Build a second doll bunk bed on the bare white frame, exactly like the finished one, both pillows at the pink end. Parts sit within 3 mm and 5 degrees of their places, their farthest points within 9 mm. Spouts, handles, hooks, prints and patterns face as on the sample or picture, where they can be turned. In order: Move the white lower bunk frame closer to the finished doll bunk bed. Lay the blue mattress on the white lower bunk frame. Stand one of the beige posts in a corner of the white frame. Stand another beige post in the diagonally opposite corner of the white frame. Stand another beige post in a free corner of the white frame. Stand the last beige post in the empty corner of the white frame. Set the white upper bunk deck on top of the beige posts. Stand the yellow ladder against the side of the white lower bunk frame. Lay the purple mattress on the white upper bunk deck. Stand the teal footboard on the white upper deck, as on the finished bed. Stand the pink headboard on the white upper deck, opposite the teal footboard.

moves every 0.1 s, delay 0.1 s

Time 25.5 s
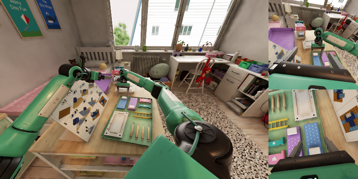C534 R470627410490587451402499518079e541586373 L446566390536547581591500459110e397584271 E455534

hold
L501502502
L501502503
hold
hold
R499502501
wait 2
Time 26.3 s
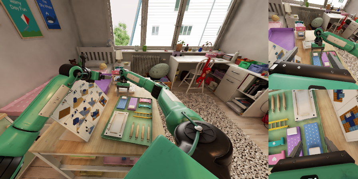C534 R470627410490587451402499518079e541586373 L447566391536547581591500459110e397584271 E455534

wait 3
R501507500
R501512498
R502518497
R502522496500499500500
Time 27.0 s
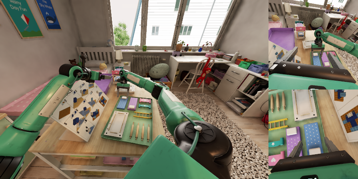C534 R470631408490587451402499518079e542588372 L447566391536547581591500459110e397584271 E455534

R502522496
R500519497
R500515499
R500512500
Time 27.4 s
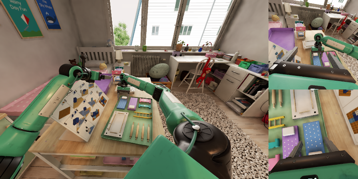C534 R471638407491587451402500517079e544591371 L447566391536547581591500459110e397584271 E455534

R500507501
R500504502
hold
R499502501499500500460
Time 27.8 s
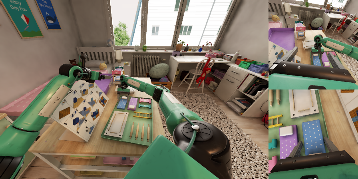C534 R471640406491587451402500517079e544591371 L447566391536547581591500459110e397584271 E455534

R499502501499500500460
R500502502500500500460
R500502502500500500490
R500502501500500500490
R500502501500500500490
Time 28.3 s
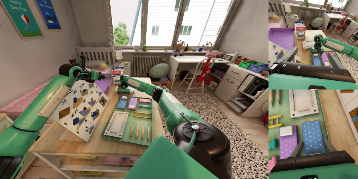C534 R471640406491586450402499518071e543592371 L447566391536547581591500459110e397584271 E455534

R500502502
hold
hold
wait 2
R500498502
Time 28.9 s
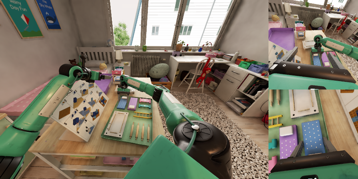C534 R471640406491586450402499518071e543592371 L447566391536547581591500459110e397584271 E455534

R500493503500501499500
R500485507502506499500
R499478513503512498500
R500476523504519497500
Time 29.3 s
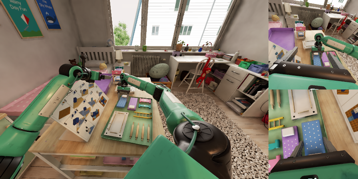C534 R471631410487588455405501530071e545589372 L447566391536547581591500459110e397584271 E455534

R500478530505525497500
R501481537506529497500
R501485540505531498500
R501490542504532499500
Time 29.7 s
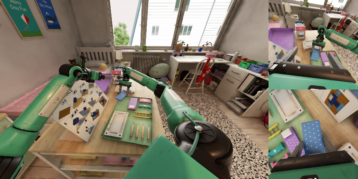C534 R471624423476591468422502563071e546583373 L447566391536547581591500459110e397584271 E455534

R500494544503532500500
R500497545502532502500
R501500544501531503500
R501503544500531505500
